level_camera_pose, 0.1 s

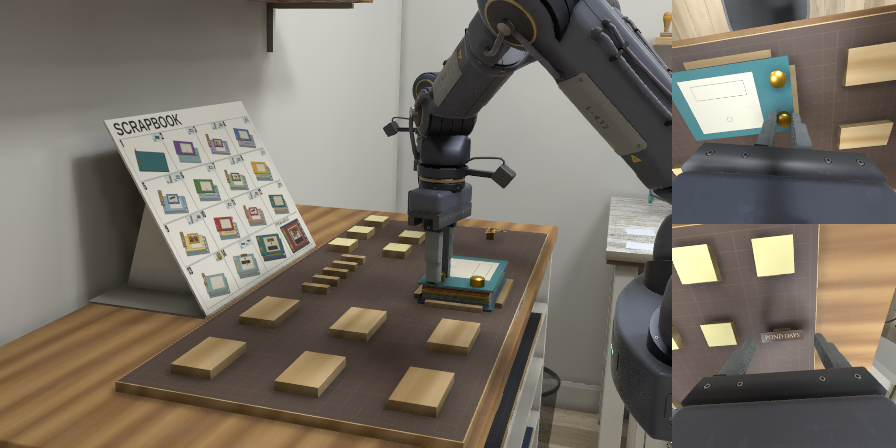R 191 310 1548, 0 100 0, 33 0 94, 86. L 149 314 1089, 0 100 0, -53 0 -85, 20. Base. Camera 374, 0 22 97, 100 -1 0
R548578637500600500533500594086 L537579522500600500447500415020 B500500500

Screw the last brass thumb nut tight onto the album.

L537579522500600500446500416030
